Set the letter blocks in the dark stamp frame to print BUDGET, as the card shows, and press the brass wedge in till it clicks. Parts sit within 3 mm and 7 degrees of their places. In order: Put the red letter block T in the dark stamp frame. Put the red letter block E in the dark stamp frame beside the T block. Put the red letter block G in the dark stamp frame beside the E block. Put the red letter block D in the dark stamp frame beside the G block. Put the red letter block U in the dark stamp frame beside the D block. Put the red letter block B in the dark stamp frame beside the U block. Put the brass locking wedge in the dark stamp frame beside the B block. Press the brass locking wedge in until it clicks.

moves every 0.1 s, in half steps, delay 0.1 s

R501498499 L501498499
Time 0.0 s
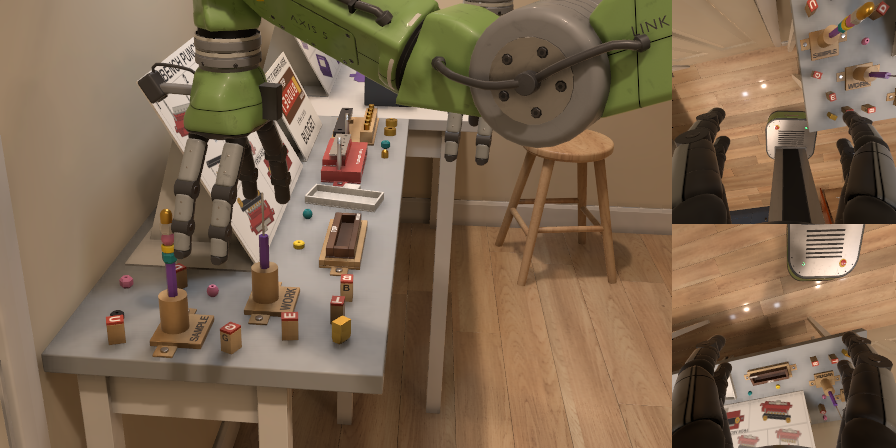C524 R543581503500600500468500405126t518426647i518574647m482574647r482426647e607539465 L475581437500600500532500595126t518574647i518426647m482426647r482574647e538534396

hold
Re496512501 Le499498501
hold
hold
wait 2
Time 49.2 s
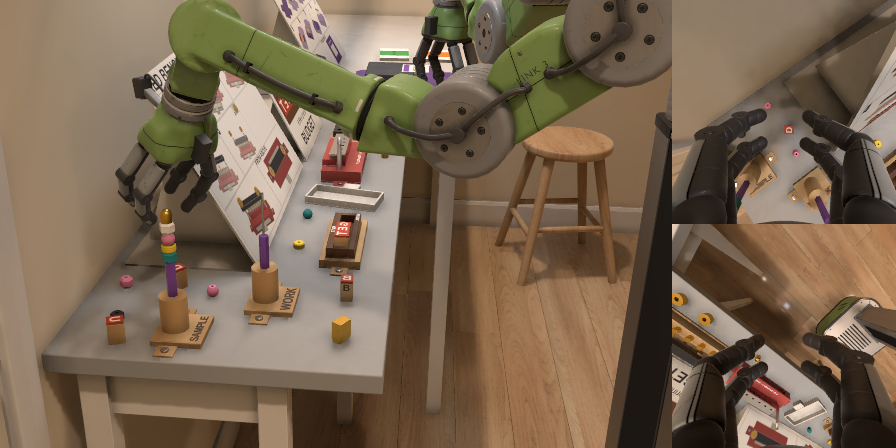C524 R548601630500600500562500422041t518472647i518529647m482528647r482472646e563561558 L443602498468590530568500573039t518527647i518473647m482473647r482527647e533561448

R501514496e499514501 L501514499e499514501
R501514499e500514503 L501514499e499514501
R501512499e500514503 L503512497e499514501
R501514499e500514503 L503514497e500514500
R503514497e500514503 L501512499e499514501
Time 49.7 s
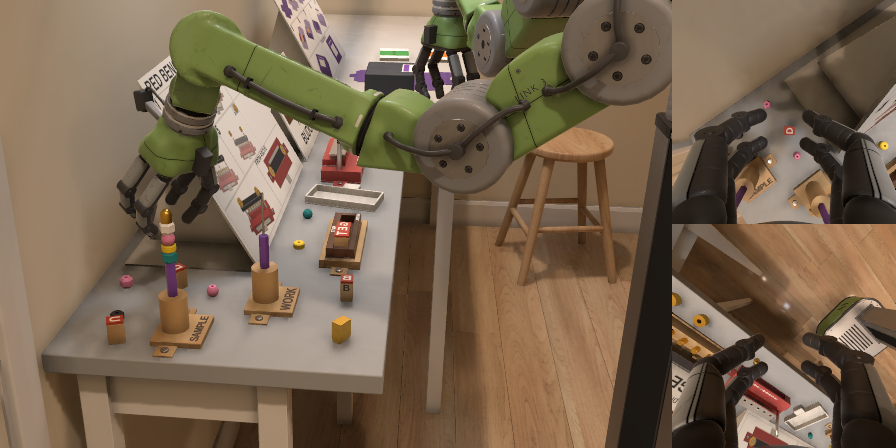C524 R548605630500600500562500422041t518472647i518529647m482528647r482472646e563565558 L444606498468590530568500573039t518527647i518473647m482473647r482527647e533565448

R503510497e500514503 L501510499e497514500
R501512499e500514503 L501512499e499514501
R501512499e500512503 L503514497e499514501
R501512499e500512503 L503514497e499514501
R501512499e500514503 L500512497e499514501
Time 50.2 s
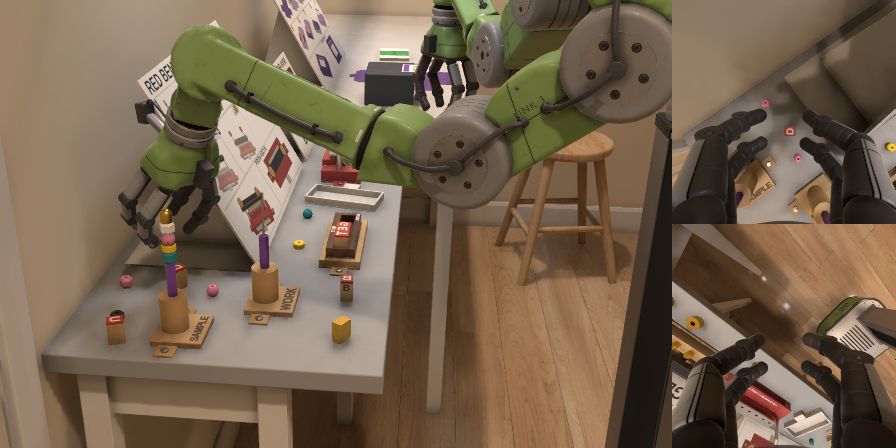C524 R548608630500600500562500422041t518472647i518529647m482528647r482472646e563569558 L444610498468590530568500573039t518527647i518473647m482473647r482527647e533569448

R503514497e500514503 L501512499e497514500
R503512497e500514503 L501512499e499514501
R501512499e500514503 L501514499e499514501
R501512499e500514503 L503514497e499514501
R500512497e500514503 L501512499e499514501
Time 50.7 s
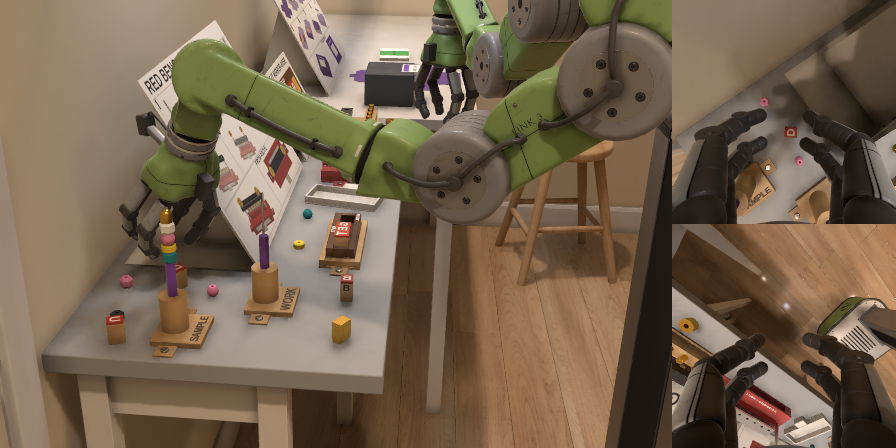C524 R548612630500600500562500422041t518472647i518529647m482528647r482472646e563573558 L443614498468590530568500573039t518527647i518473647m482473647r482527647e533573448

R500512497e500514503 L501512499e499514501
R503508497e500510503 Le499512501
Re500506503 Le497508500
Re500504503 Le497506500
R501498499 L503500497
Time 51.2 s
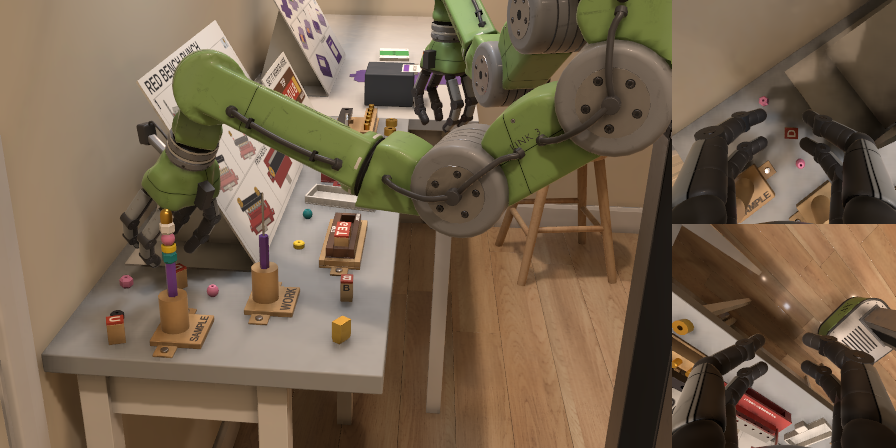C524 R548615630500600500562500422041t518472647i518529647m482528647r482472646e563575558 L443616498468590530568500573039t518527647i518473647m482473647r482527647e533576448

hold
L501500499
L502502510
L503506520
L505512515
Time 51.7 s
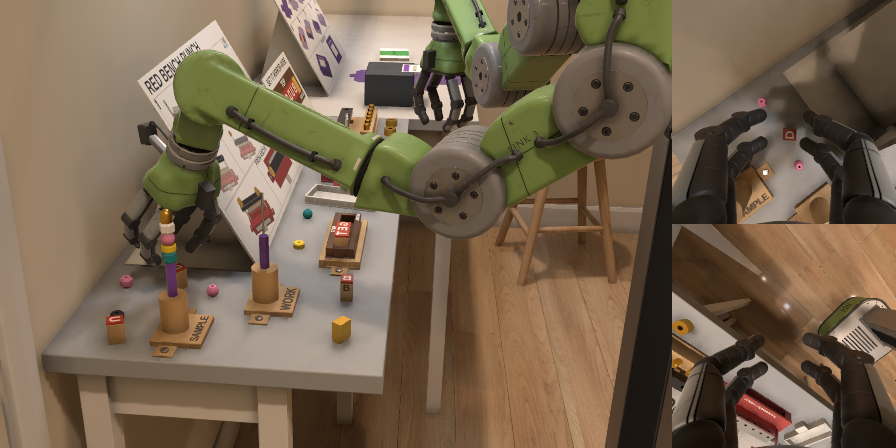C524 R548615630500600500562500422041t518472647i518529647m482528647r482472646e563575559 L444617500468590530568500573039t518527647i518473647m482473647r482527647e532576449

L503514508
hold
hold
hold
L501508499t500498500i500502500m500502500r500498500
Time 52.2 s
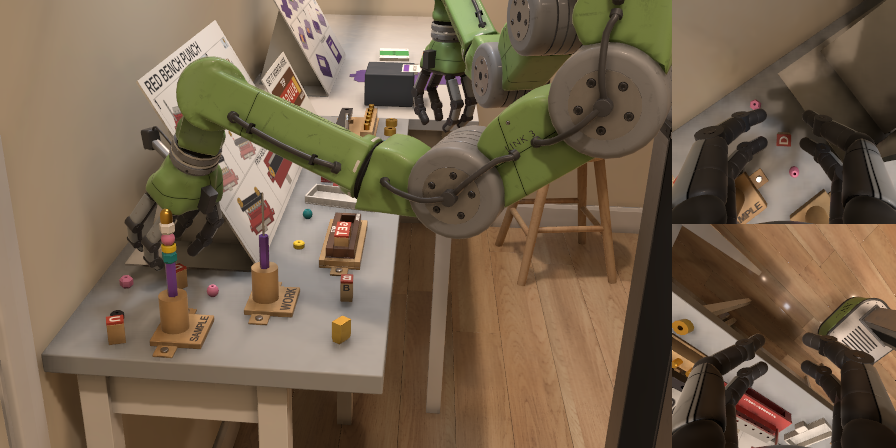C524 R548615630500600500562500422041t518472647i518529647m482528647r482472646e563575558 L444619501468590530568500573039t518527647i518473647m482473647r482527647e532576449

L501516499t500492498i500511497m500511497r500489497
L501518499499500501500t500498500i500502500m500502500r500498500
L501516499t500494499i500508498m500508498r500492498
L501512499t500502501i500497501m500497501r500503501
L503508497i500498501m500498501
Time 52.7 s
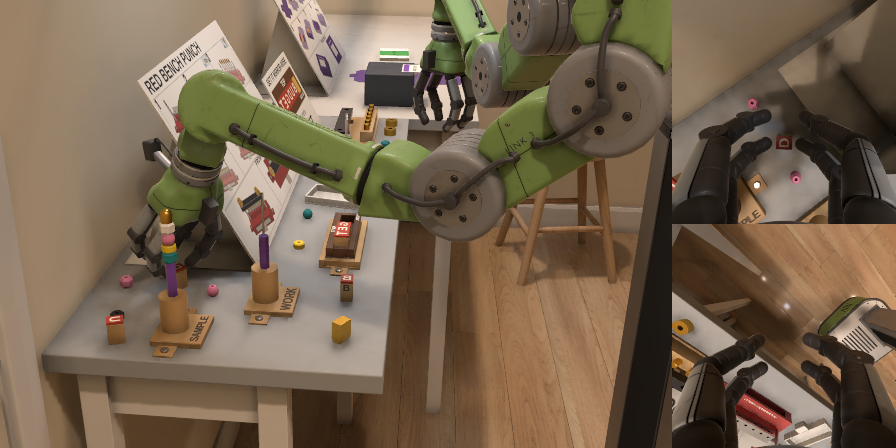C524 R548615630500600500562500422041t518472647i518529647m482528647r482472646e563575558 L444623501468590529568501573026t518522646i518480645m482480645r482520645e533577449

hold
Lt500501500
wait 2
Lt500494500i500505500m500505500r500495500
Lt500490500r500490500
L501498499t500495500i500505500m500505500r500494500
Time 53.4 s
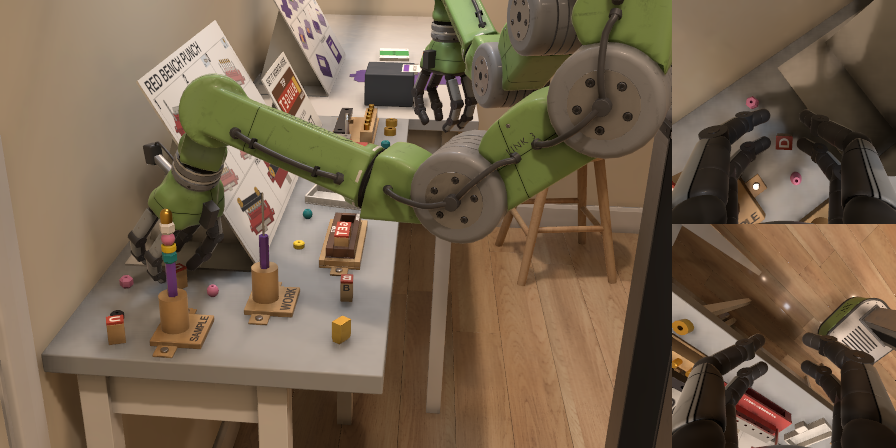C524 R548615630500600500562500422041t518472647i518529647m482528647r482472646e563575558 L444624501468590529568501573027t518521647i518478647m482478647r482522646e533577449

Lt500495500i500505500m500505500r500495500
Lt500499500i500502500m500502500r500499500
Lt500493497i500510496m500510496r500490496
Lt500486494i500520491m500521491r500479491
Lt500482491i500526487m500528486r500472486
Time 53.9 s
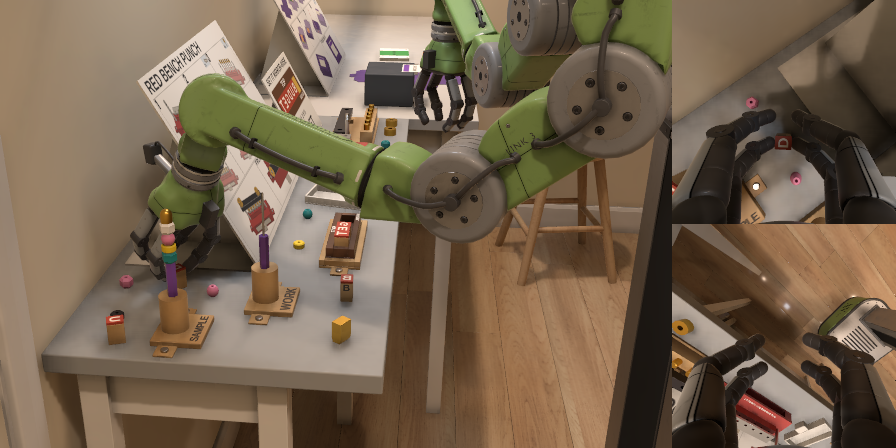C524 R548615630500600500562500422041t518472647i518529647m482528647r482472646e563575558 L444624501468590529568501573009t518512645i518487645m482483646r482515646e533577449

Lt500487494i500518491m500526487r500474487
Lt500494497i500509496m500521490r500479490
L501490499t500501501i500498501m500511496r500489496
L503472497500498500500t500508503i500490504m500502500r500498500
L511460491503492500500t500507502i500490503m500502499
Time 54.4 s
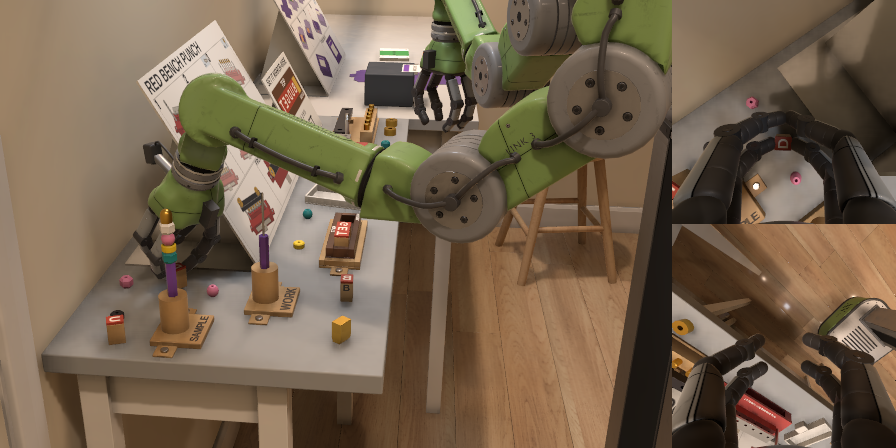C524 R548615630500600500562500422041t518472647i518529647m482528647r482472646e563575558 L444622501467590529568501573000t518508644i518494642m482484646r482515646e533577449

L522456485503484500500t500503501i500495502m500506498r500494498
L536454485501474499500t500495498i500506497m500513495r500487495
L548452491500462500500t500488495i500516493m500521491r500479490
L558450500497454500500t500486493i500520490m500526487r500474487
L564450514499450499500t500491495i500513493m500524488r500476488
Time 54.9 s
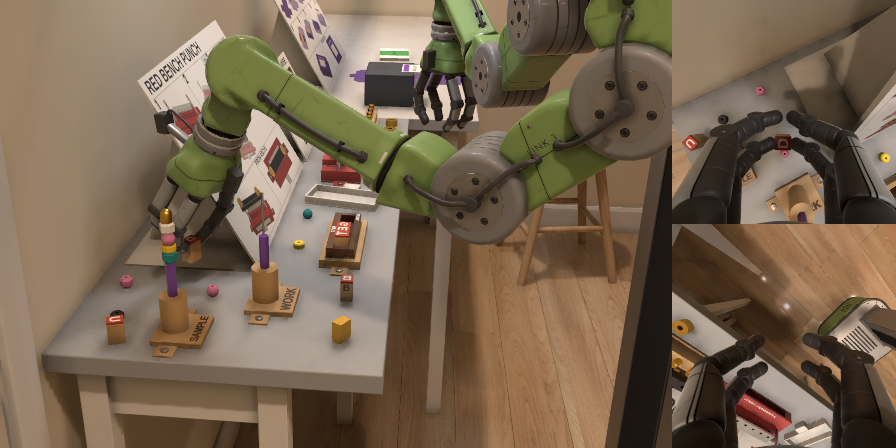C524 R548615630500600500562500422041t518472647i518529647m482528647r482472646e563575559 L452610498461589522548500588000t518507643i518495642m482484646r482514646e541577448

L560456527499450499500t500498499i500503499m500516494r500485494
L552464539497450497500t500506502i500493503m500505498r500495498
L548478543497448497500t500508503i500490504m500502500r500498500
L549496541499444499500t500506502r500497499
L549508539500442500500t500497499i500503499m500511496r500489496
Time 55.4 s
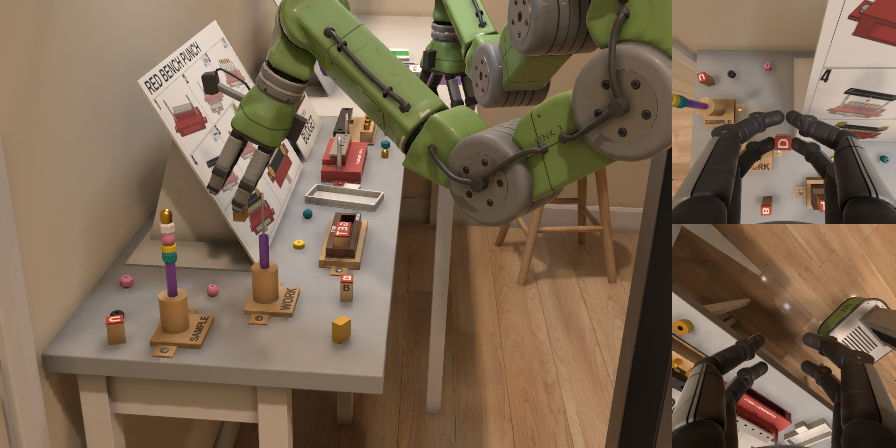C524 R548615630500600500562500422041t518472647i518529647m482528647r482472646e563575559 L467601507456590500502501600008t518512645i518488644m482483646r482516646e543573456

L552514536501438501500t500488494i500516492m500522490r500478490
L554516536500436500500t500482491i500526486m500531484r500470484
L554514536500436500500t500487494i500519490m500529486r500471485
L554512536500434500500t500495498i500507497m500520491r500480491
L556512534500434500500t500502501i500497501m500511496r500489496
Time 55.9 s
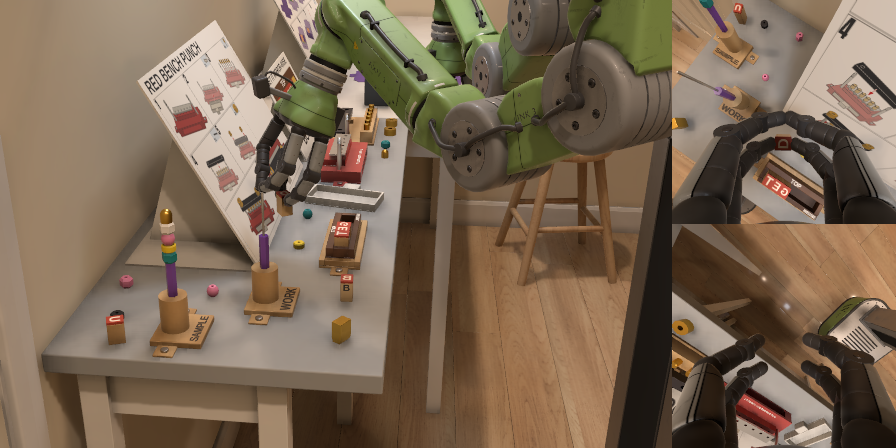C524 R548615630500600500562500422041t518472647i518529647m482528647r482472646e563575558 L481605517463590476445500584000t518506642i518495641m482485645r482514646e542568469

L554510533500434497500t500508503i500489504m500502500r500498500
L553510531499434496500r500497499
L549512530497436492500t500503501i500496502m500507498r500493498
Re500502503 L542516529496442487500t500493497i500510496m500516493r500484493e471430553
L532516522495452485500t500485493i500522489m500526487r500474487e467446546
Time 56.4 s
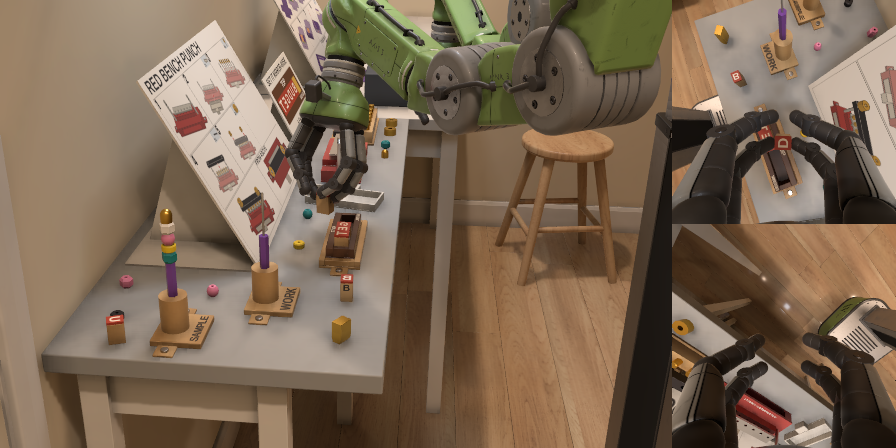C524 R548615630500600500562500422041t518472647i518529647m482528647r482472646e563576558 L496609526488589457407504536010t518513645i518487645m482483646r482515646e537554485

L523518517498462482500t500484492i500522488m500529485r500471485e468468536
L514522511500474486500t500491495i500514492m500527487r500473486e474482525
L509524505501486490500t500497499i500505498m500518493r500482492e485496513
L506520500t500504502i500495502m500509497r500491497e493504504
Lt500509503i500489504m500502499r500498499e499504501
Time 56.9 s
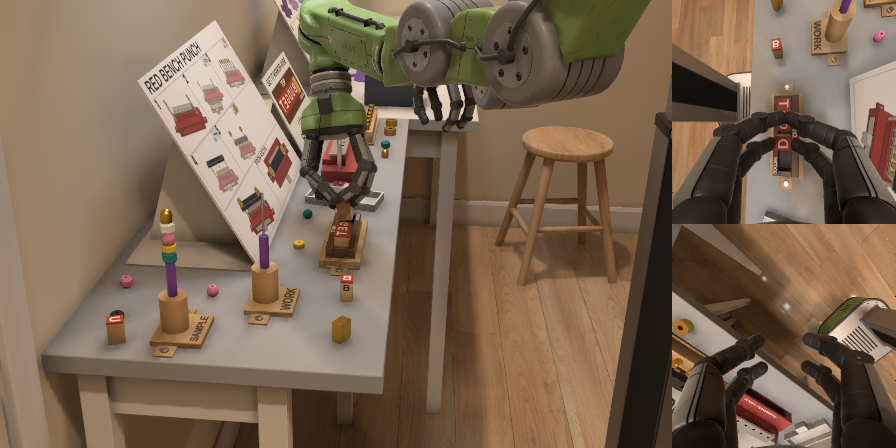C524 R547615630500600500562500422041t518472647i518529647m482528647r482472646e563576559 L501615530511588454402517510000t518507643i518495641m482484646r482514646e531550491

Lm500503499
Lt500499499i500501500m500511496r500489496
Lt500488495i500515493m500522491r500479491
Lt500479489i500529483m500534481r500467481
L500502497t500481489i500527483m500537478r500463477
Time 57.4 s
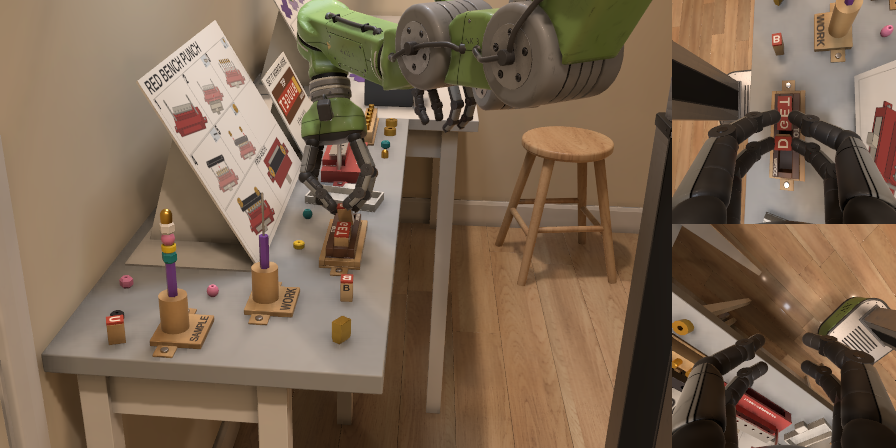C524 R548615630500600500562500422041t518472647i518529647m482528647r482472646e563576559 L501616530511588455402517510000t518507642i518494641m482484646r482515646e531550491

L500506497t500488493i500517490m500531483r500469482
L501508496t500495498i500507497m500522490r500478490
L501506496t500502501i500498501m500513495r500487495e499494504
L499504496t500509503i500488504m500503499r500497499e497492506
L497502497500500500500t500509503i500488504m500502499r500497499e496496507
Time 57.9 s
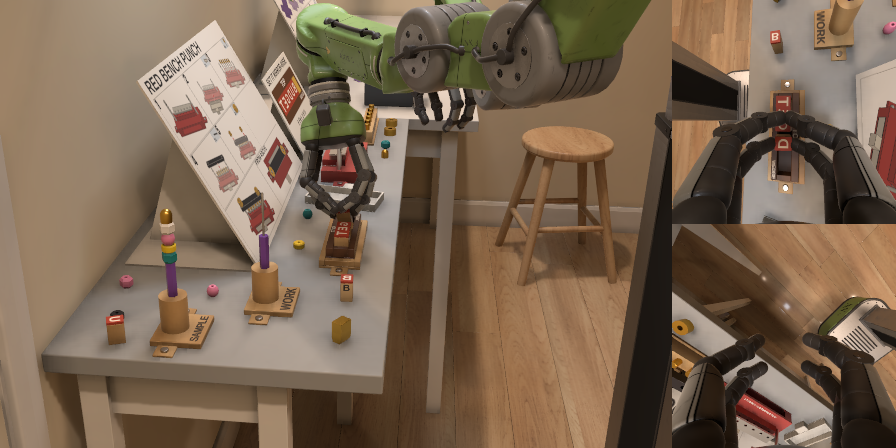C524 R548615630500600500562500422041t518472647i518529647m482528647r482472646e563576558 L500617529511588455402517510000t518508643i518494641m482484646r482515646e531550491

L501506496499500504500t500502501i500497502m500508497r500491497
L506506497500500511500t500489496i500515494m500521491r500479491
L510506496502502518500t500477488i500531482m500535480r500465480
L511508494502500521500t500477486i500532478m500541474r500460474e529518481
L510508493503500517500t500486491i500520487m500535480r500466479e522516485
